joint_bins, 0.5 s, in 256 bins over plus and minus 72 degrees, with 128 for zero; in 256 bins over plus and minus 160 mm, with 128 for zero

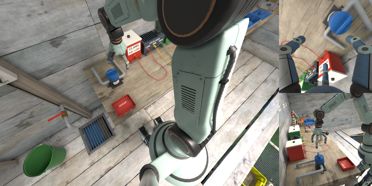R joints -9 12 97 -5 53 -3, 488 65 210, 14 -2 -99, 96 24 13, 118, tips 0 -67 146, 58 34 147, -58 33 147. Torso joints 217. Base. Camera 31 179 645, 40 -22 -89, -48 -88 0

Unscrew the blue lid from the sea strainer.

118 143 108 129 147 118 211 128 128 128 128 128 128 128 128 128 128 128 128 128
